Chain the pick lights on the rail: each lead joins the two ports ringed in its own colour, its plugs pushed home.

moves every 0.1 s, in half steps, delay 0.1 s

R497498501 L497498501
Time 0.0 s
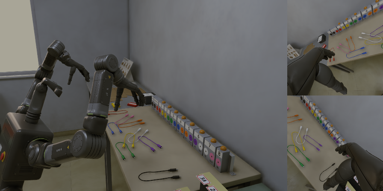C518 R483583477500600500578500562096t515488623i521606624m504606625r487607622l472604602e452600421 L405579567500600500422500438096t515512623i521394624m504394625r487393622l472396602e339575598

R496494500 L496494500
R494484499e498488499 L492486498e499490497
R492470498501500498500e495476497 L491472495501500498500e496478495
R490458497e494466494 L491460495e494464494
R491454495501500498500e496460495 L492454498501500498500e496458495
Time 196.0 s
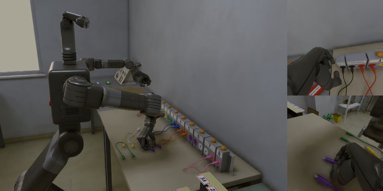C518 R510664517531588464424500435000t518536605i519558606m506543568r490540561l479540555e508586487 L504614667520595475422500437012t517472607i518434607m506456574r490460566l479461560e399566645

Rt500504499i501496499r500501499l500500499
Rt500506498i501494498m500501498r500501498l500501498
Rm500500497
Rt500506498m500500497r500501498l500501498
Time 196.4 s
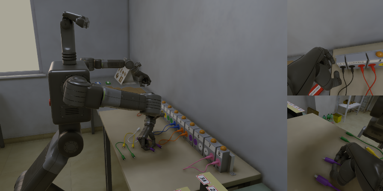C518 R510664517531588464424500435000t518536605i519558606m506544566r490541559l478541553e508586487 L504614668520595475422500437012t517472607i518434607m506456574r490460566l479461560e399566645

Ri501494498m500501498r500501498
Rt500507497
hold
Ri501493497m500500499r499501499l500500499
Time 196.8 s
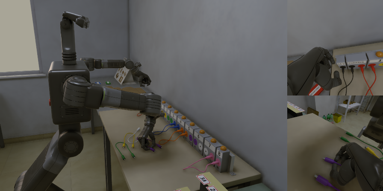C518 R510664517531588464424500435000t518536605i519558607m506545563r490542557l478542552e508586487 L504614668520595475422500437012t517472607i518434607m506456574r490460566l479461560e399566645

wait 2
R499486497t500508496i501492496
R499466497
R499436502t501507497i501493497e513460494
R495412509500502500500t501504498i501495498e513442501
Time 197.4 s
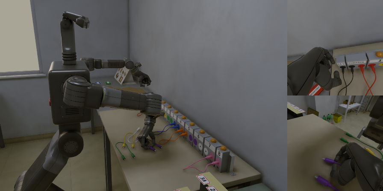C518 R510661517531588465424501435000t517536605i518557607m506545562r490543556l478542551e509585486 L504614667520595475422500437012t517472607i518434607m506456574r490460566l479461560e399566645

R489388526500512500500t501503499i501496498e510420515
R484376542501526498500m500500501e502414524
R482370554501540498500t500504498i501495497e494410534
R481370559502552497500t500505497i501495497e493432524
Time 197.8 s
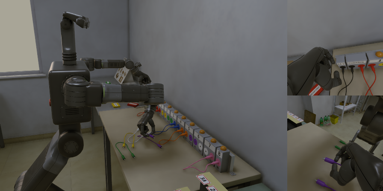C518 R508642522529588463419501441000t518536606i519557608m506545563r490543556l478542551e511571488 L504614667520595475422500437012t517472607i518434607m506456574r490460566l479461560e399566645

R481372559502558497500t501505497e493456515
R482372557502562497500t501507497i501495498m500500499e495470509
R483370555502566497500t501507497i501494497
R483372555503570495500t501508497i501493497
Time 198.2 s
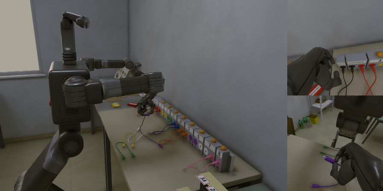C518 R504617534515588456404504474000t518538605i519555606m506545563r490543556l478542551e510560491 L504614668520595475422500437012t517472607i518434607m506456574r490460566l479461560e399566645

R482376554501572494500
R485380549501574494500e493442496
R490390536499574495500t501508496i502492496e496442479
R497404517499574495500e505448456
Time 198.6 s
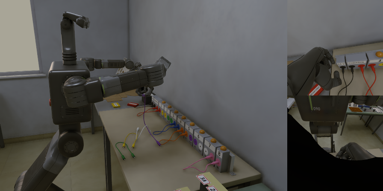C518 R501593545497589454403508521000t518539605i519555607m506545562r490543556l478542551e509551490 L504614668520595475422500437012t517472607i518434607m506456574r490460566l479461560e399566645

R509428485499574495500e517456421
R522452455499574495500e522462390
R535476426498574496500i499493496e522476359
R541490408498574496500t500505498i498496498e513482347
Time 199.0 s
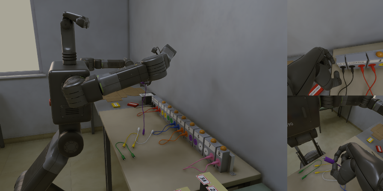C518 R501578544479589459425512565000t518539606i521554607m506545562r490543556l478542551e512541476 L504614668520595475422500437012t517472607i518434607m506456574r490460566l479461560e399566645

R547500395497576498500t500503499i499497499e500490337
R548504389497576498500m500500501e485496337
R546506388495574497500t501504498e470496344
R546504388495572497500t501505498i501496498e457500353
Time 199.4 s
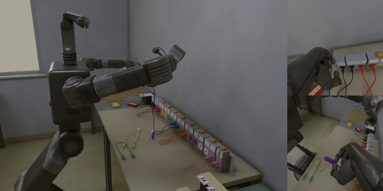C518 R510578526463589472466514593000t517538606i519555608m506545563r490543556l478542551e512539445 L504614667520595475422500437012t517472607i518434607m506456574r490460566l479461560e399566645

R546506388494572499500t501506497i501495497e448506364
R547508386496574500500t501507497i501494497e441510373
R546508388495574501500t501507496i501493496
R546506388493574500500t501508496i502492496
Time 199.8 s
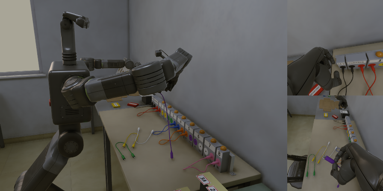C518 R519579506454588490514518597000t518539606i519555608m506545563r490543556l478542551e503540418 L504614667520595475423500437012t517472607i518434607m506456574r490460566l479461560e399566645

R543506388493572500500t501509495i502491495
R543506388495572501500m500500499
R541510392496574502500
R538512397495574504500e435530440
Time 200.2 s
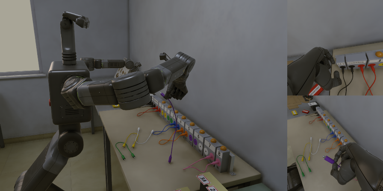C518 R528581485453588510558521579000t518539606i520554608m506545563r490543556l478542551e490545399 L504614667520595475422500437012t517472607i518434607m506456574r490460566l479461560e399566645

R529518413495574504500
R518524431495574504500
R498538464495574504500
R483550494497574505500
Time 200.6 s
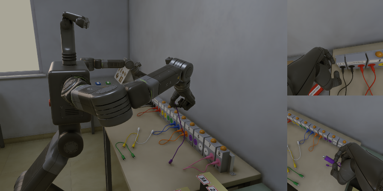C518 R534584469461587530588525541000t518539606i520554608m506545562r490543556l478542551e478552388 L504614667520595475422500437012t517472607i518434607m506456574r490460566l479461560e399566645

R465562528497574505500
R455572552499574506500
R452580572499572506500
R457582579500572507500e573474549 L500500500
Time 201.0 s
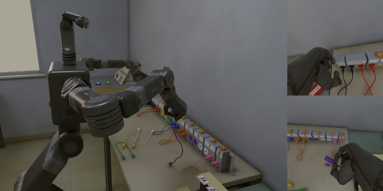C518 R529596472477587544596529494000t518539606i520554608m506545562r490543556l478542551e474556386 L504614667520595475422500437012t517472607i518434607m506456574r490460566l479461560e399566645

R468586588501572505500t501507497i500494497e608478581
R477588596504572505500t501506497e629486615
R493590601504570505500e636492651
R508590600504568505500t501505497i501495497
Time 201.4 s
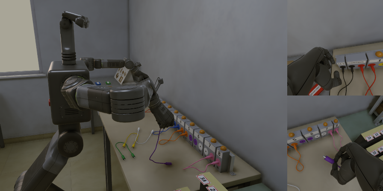C518 R523613489496586550581532452000t518539606i519554608m506545562r490543556l478542551e493552400 L504614667520595476423500437012t517472607i518434607m506456574r490460566l479461560e399566645

R520578584502558504500t501506497i501494497
R524562568503544502500t501507496i501493496e555584598
R526550553503536499500t501508496i501492496e529634564
R529554545503534502500t500505497i500495497e510664550
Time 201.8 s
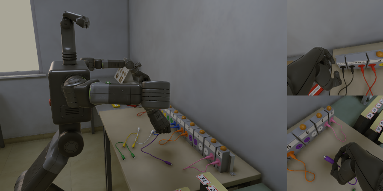C518 R526628507514585550557535425000t518539606i519554608m506545562r490543556l478542551e511558427 L504614668520595475423500437012t517472607i518434607m506456574r490460566l479461560e399566645

R546566551503538502500t501506497i501494497e497658568
R563582559503540502500t501507496i501493496e488640582
R568584557503530499500t501508496e488596579
R565572544501514498500t501509495i502492495
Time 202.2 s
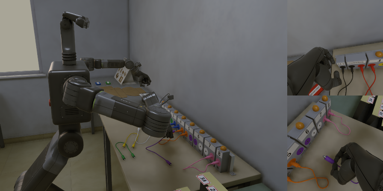C518 R535641517524585547536537414000t518539607i519554608m506545562r490543556l478542551e512588440 L504614667520595476423500437012t517472607i518434607m506456574r490460566l479461560e399566645

R552552529t501510494i502491494
R538536518501500498500
R520518510
hold
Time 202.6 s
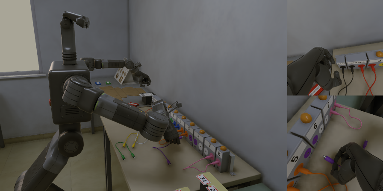C518 R546653524527585545530537412000t517539606i519554608m506545562r490543556l478542551e511595449 L504614667520595475422500437012t517472607i518434607m506456574r490460566l479461560e399566645

R501498498t501507496i501493496
Rt501505498i501495498
Rm500500501
R501496498499498502500
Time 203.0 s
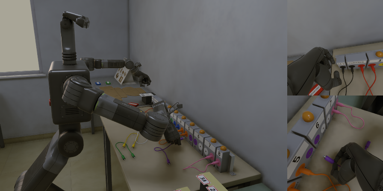C518 R547654525528585545530537412000t517539607i519554608m506545562r490543556l478542551e510596450 L504614667520595475423500437012t517472607i518434607m506456574r490460566l479461560e399566645

R505496499496494514500l501500501
R511494502493488524500
R515494502490484532500
R515494502489482533500
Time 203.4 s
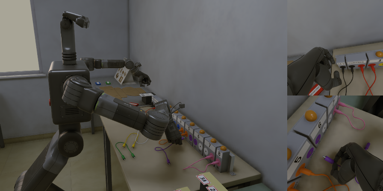C518 R548654525519588544531537412000t517539607i519555609m506545563r490543556l478542551e511594451 L504614667520595475423500437012t517472607i518434607m506456574r490460566l479461560e399566645

R518494501488484532500
R519494504490484529500
R524494507494490517500
R526496506
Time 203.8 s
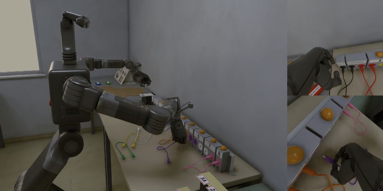C518 R551653526495592538532537413000t517539607i519555609m506545563r490543556l478542551e513591458 L504614667520595475422500437012t517472607i518434607m506456574r490460566l479461560e399566645

R522496506
R519496504
R514498504e502490515
R512498503502502497500
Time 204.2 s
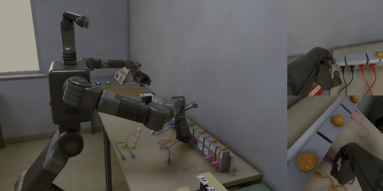C518 R555653527491593537533538413000t517539607i519555609m506545563r490543556l478542551e513590463 L504614667520595475422500437012t517472607i518434607m506456574r490460566l479461560e399566645

R511498502505506484500
R509498501509512473500i501495497
R510498499512516465500t502506496i501493495
R512498500513514466500t502507496i501492495
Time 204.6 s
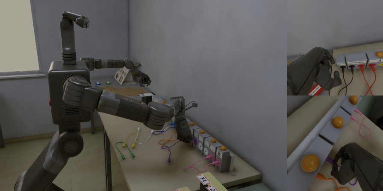C518 R557653528500592539533537413000t517539607i519555609m506545563r490543556l478542551e513590462 L504614667520595475422500437012t517472607i518434607m506456574r490460566l479461560e399566645

R515496502509510477500t502508495i502491494l500500499
R518494501504504489500t502509495i502490494
R523490504t502510495i502489493
R527488505
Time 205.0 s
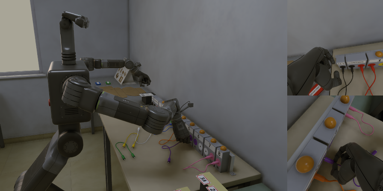C518 R558654528516589543532537413000t517539607i520556609m506545563r490543556l478542551e512592458 L504614667520595475422500437012t517472607i518434607m506456574r490460566l479461560e399566645

Rt502510494
Rt502510494m500500499
hold
hold
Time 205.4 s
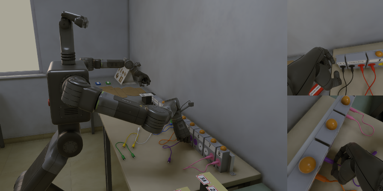C518 R559653528516589544533537413000t517539607i519556609m506545563r490543556l478542551e512592459 L503614667520595475422500437012t517472607i518434607m506456574r490460566l479461560e399566645

R512496500t501507496i501492495
R504496498t500502499i500498499
R501498498t500499500i500501500
R501498498t500498500i500502500
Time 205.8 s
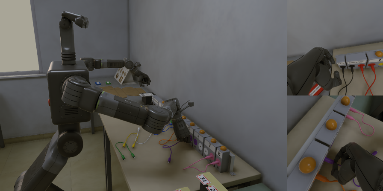C518 R559653528517588544533537413000t517539607i518556609m506545562r490543556l478542551e512592458 L504614667520595475423500437012t517472607i518434607m506456574r490460566l479461560e399566645

R500494496t500497500i500503500
R495488492t500497500i500503500
R485478486t501494500i500507500m500499503r500499502l500499501
R472470481500496500500t500491501i499509499m500499507l500499503e506484471
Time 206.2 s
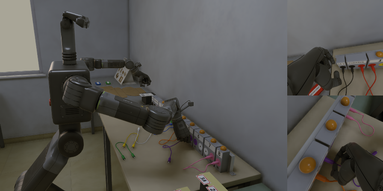C518 R559652528518588544533537413000t517536607i518558609m506545562r490543556l478542551e513592457 L504614668520595475423500437012t517472607i518434607m506456574r490460566l479461560e399566645

R465464472500480500500t500493501i499506499m500499508r500498506l501498506
R465466465498462499500t500496499m500499507r500499504
R470472461498444496500m500500505l501500502
R474480461497434493500r500500502l500500502
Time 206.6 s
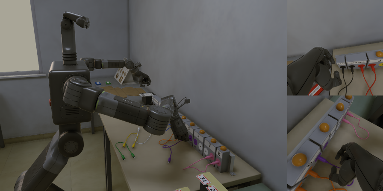C518 R553646524513588545543536417011t517528607i518566608m506543571r490541561l478539556e513589448 L504614667520595475422500437012t517472607i518434607m506456574r490460566l479461560e399566645

R476484462497428493500l501499502e487476417
R476486462499428495500m500500501r500500502l501499503e483474420
R478486463499428495500r500500502e479474422
R479488462500428493500r500500502e475478425
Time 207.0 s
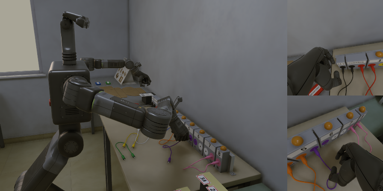C518 R548643517495589545577532445012t517528606i518566608m506544574r490541564l479539558e511584433 L504614667520595475422500437012t517472607i518434607m506456574r490460566l479461560e399566645

R480490463501428494500e474478431
R480494463501428494500
R482494464502428492500
R482494464504428493500
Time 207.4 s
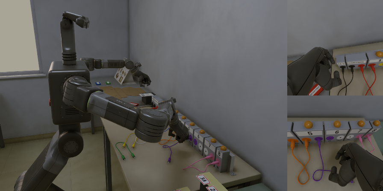C518 R543642510478590539595529487012t517528606i518566608m506543574r490541565l479538559e506580419 L504614667520595475422500437012t517472607i518434607m506456574r490460566l479461560e399566645

R483496462504428493500
R484496465506428494500
R484498465505428496500
R484498465505428496500
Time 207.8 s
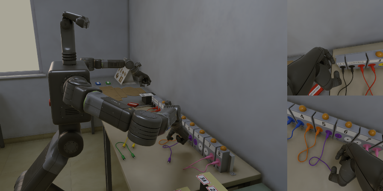C518 R539641503466590528591524533012t517528606i518566608m506543574r490541565l479538560e501578410 L504614667520595475422500437012t517472607i518434607m506456574r490460566l479461560e399566645

R483500466505428496500
R482500468507428497500
R482502471508432498500
R486500473507440497500e505506508
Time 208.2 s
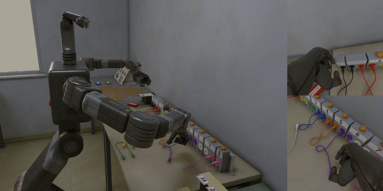C518 R536641496458590512566521572012t517528606i518566608m506543574r490541565l479538560e499578407 L504614667520595475422500437012t517472607i518434607m506456574r490460566l479461560e399566645

R489500479505454499500e507502509
R492500486503468499500
R493500491502482501500
R496500495500492500500
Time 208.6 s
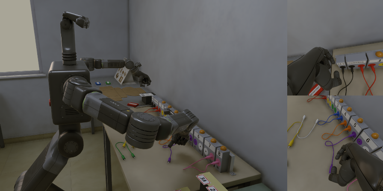C518 R534642491457590502540517590012t517528606i518566608m506543574r490541565l479538560e500579408 L504614667520595475422500437012t517472607i518434607m506456574r490460566l479461560e399566645

hold
hold
R499498497
R499498497501494498500
R500496500501484498500
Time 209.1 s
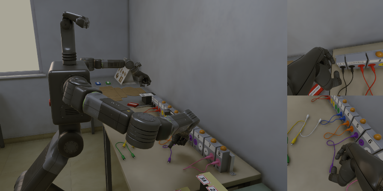C518 R534642491457590500537517591012t517528606i518566608m506543574r490541565l479538560e500579409 L504614667520595475422500437012t517472607i518434607m506456574r490460566l479461560e399566645

R499496502502470497500
R500496504503456495500
R501500505506444494500
R500504507506436494500
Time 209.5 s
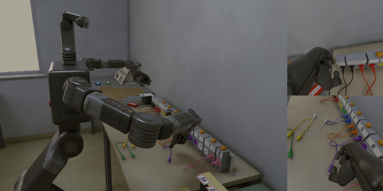C518 R534641491459591494520515597012t517528606i518566608m506543574r490541565l479538560e502580412 L504614667520595475423500437012t517472607i518434607m506456574r490460566l479461560e399566645

R500508507508432495500
R502508508508428495500e531508565
R503512507509428496500e530506567
R503512507509428496500e526506569
